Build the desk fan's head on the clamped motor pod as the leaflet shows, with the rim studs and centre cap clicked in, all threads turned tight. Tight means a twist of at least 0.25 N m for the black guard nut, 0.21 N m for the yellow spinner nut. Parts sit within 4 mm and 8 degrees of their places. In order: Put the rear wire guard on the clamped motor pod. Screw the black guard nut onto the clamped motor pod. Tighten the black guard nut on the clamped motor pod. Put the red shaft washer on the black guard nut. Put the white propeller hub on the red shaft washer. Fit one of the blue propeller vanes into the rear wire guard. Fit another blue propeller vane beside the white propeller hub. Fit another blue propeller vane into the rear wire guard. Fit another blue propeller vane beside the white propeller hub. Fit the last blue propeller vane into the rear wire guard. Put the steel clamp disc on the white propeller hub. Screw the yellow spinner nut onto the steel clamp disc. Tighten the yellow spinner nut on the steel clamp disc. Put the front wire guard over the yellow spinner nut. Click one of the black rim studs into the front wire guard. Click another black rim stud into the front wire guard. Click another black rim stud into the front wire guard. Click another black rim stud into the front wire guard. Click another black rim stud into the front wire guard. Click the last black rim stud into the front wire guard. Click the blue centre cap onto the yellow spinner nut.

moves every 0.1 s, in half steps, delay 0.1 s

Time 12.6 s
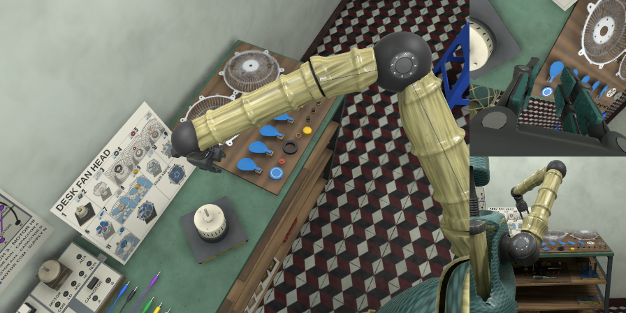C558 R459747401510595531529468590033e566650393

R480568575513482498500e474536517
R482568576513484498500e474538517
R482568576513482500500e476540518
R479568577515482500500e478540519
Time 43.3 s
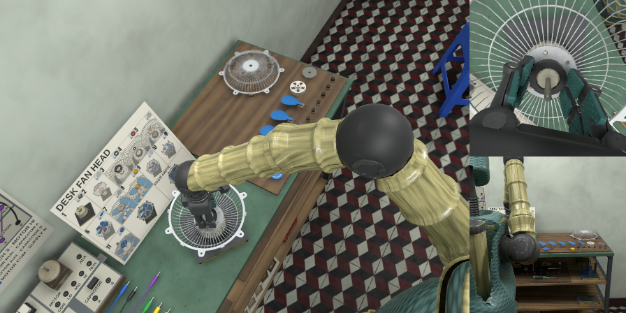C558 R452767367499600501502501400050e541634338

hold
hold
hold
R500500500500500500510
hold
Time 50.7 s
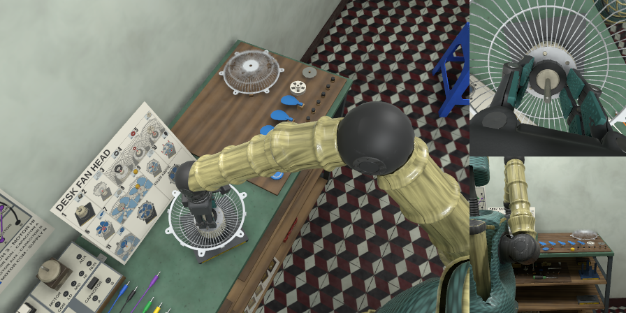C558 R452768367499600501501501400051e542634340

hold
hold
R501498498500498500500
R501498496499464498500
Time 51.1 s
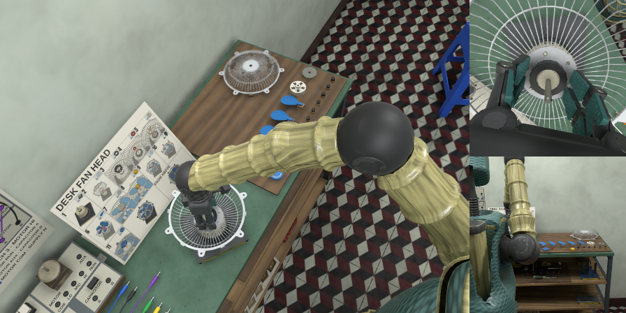C558 R452768368499600501501501400061e542634340

R500500492499420498500e520508566
R500500494498396499500e527512585
R501500498498392499500
R500498500500392500500e527522587
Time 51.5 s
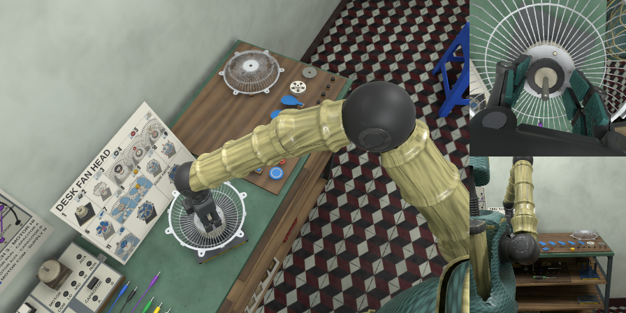C558 R452767366500600500558500419061e545635351

R498500499500392500500
R499502502498392499500
R499500502498392499500e523536584
R500500500500392500500
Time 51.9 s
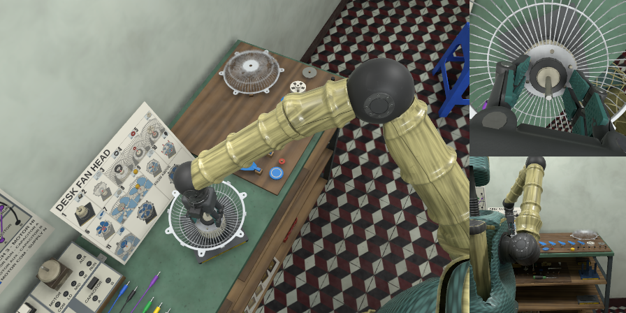C558 R452767366501600500599499487061e550641369

R502500501500390500500e520542575
R500502500500390500500
R499500502500392500500e516548567
R500500500500394500500
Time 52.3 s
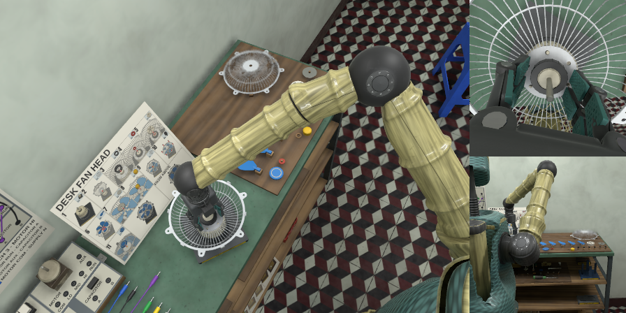C558 R452767366500600501576499565061e554650385

R500500500498392499500e512550558
R500500500500392500500
R500502500500392500500e509550548
R501502498500392500500
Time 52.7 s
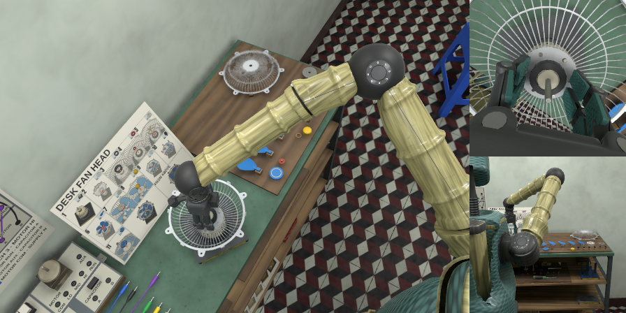C558 R452767366500600500503500600061e557660397

R500502500500394500500e507550540
R500500500501392498500
R500500500501392498500e503546532
R500500500500392500500
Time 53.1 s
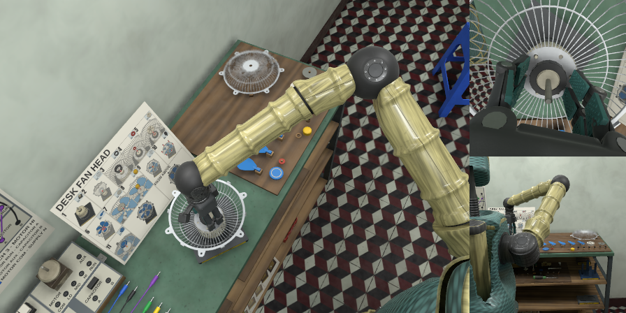C558 R452767366500600500429500570061e559670406

R500502500500396500500e504544528
R501500498500398500500
R500500500500396500500e501540523
R500500500500420500487
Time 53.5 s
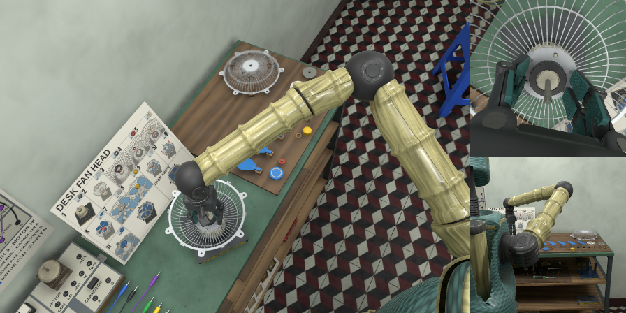C558 R452767366500600500400500497061e560680412

R500502500501464498500
R499500498500490500500
hold
R501500498500524500500
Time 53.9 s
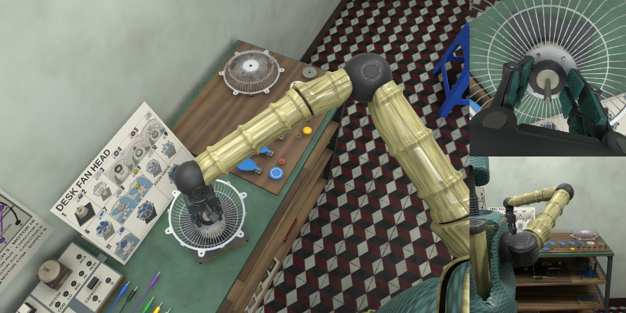C558 R452767366500600500404500471051e560683414

R501500498500566500500e499480489
R501500498500596500500
R501500498500606500500e498464479
R501500498500608500500
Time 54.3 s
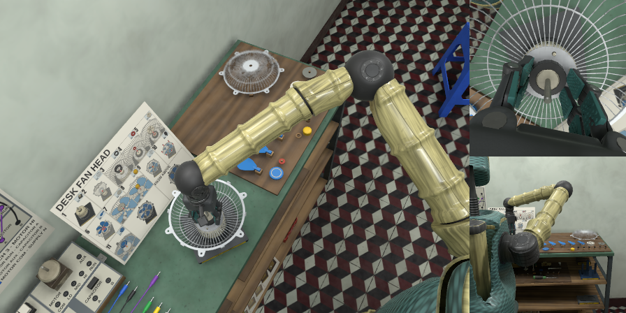C558 R452768366500600500403500523051e559679412

R501500498500610500500e498458472
R501498498500608500500
R499498496500608500500e495456467
R499498496502608501500
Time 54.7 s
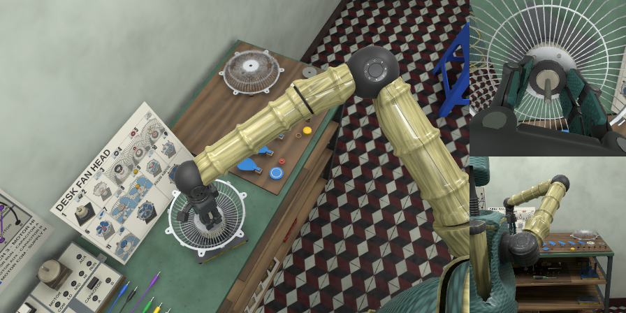C558 R452768366500600500451500587051e559670406

R499498496502606501500e492452458
R499498496500608500500
R499498496500608500500e489452451
R499498496500610500500
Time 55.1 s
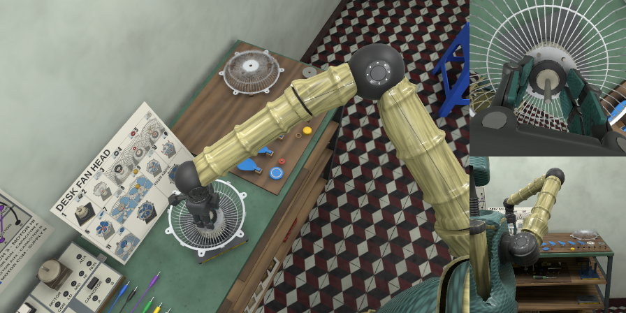C558 R452768367500600500530500595051e557660397

R499498496500608500500e487452444
R499498496500608500500
R500498494500608500500e484456435
R500498494501608498500
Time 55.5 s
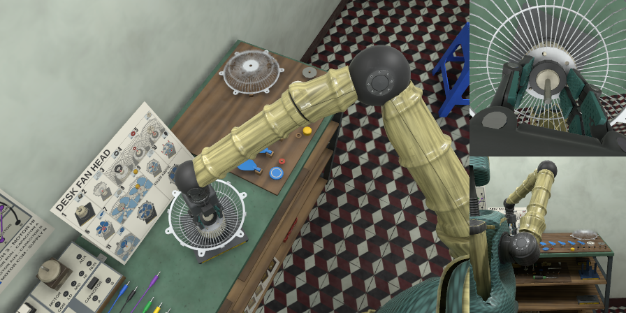C558 R452768367500600499591500542051e555650385

R500498494501608498500e478460425
R500498494502608499500
R500498494501608498500e478466420
R500498494500606500500
